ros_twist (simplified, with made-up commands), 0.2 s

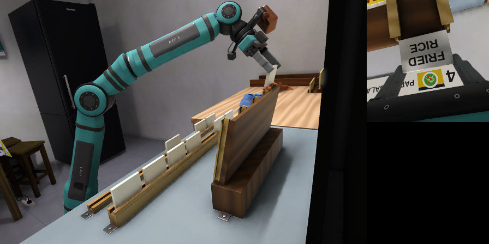R 733 488 305, 65 6 -75, -10 100 0, 86. Camera 980 -239 373, -65 70 -30, 76 65 -11

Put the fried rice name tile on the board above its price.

twist: {linear: {x: 0.017, y: 0.001, z: -0.009}, angular: {x: 0.00, y: 0.00, z: 0.00}}
gripper: {position: 0.076}
